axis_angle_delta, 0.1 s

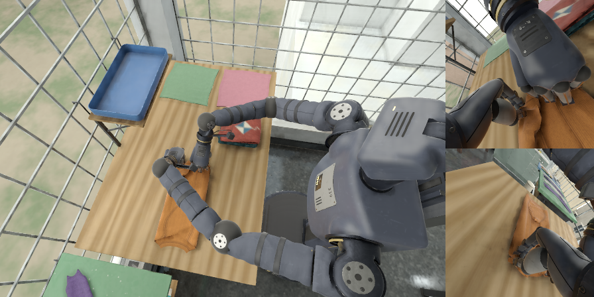R 531 -96 19, 0 0 -100, 9 100 0, 1, tips 14 35 125, 21 51 126, 4 51 126, -12 47 122, -27 49 109. L 638 -93 18, 0 0 -100, -13 99 0, 2, tips 14 -35 125, 21 -51 126, 4 -52 126, -12 -47 122, -27 -49 109. Base. Camera 364 259 934, 11 -44 -89, -98 -20 -2

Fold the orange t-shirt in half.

right position: 0.0 0.2 0.5; rotation: 0.17 0.99 0.03 0.2; gripper: 0.1; thumb: 0.5 3.6 -1.8; index: -0.2 -2.1 -1.0; middle: 0.1 -1.0 -0.5; ring: 0.0 0.0 0.0
left position: 0.1 0.2 0.6; rotation: -0.95 -0.31 -0.08 0.1; gripper: 0.0; thumb: 0.5 -3.8 -1.9; index: -0.3 2.1 -1.0; middle: 0.0 1.1 -0.6; ring: 0.0 0.0 0.0; little: -0.1 -0.1 0.0
base: 0.0 0.0 0.0
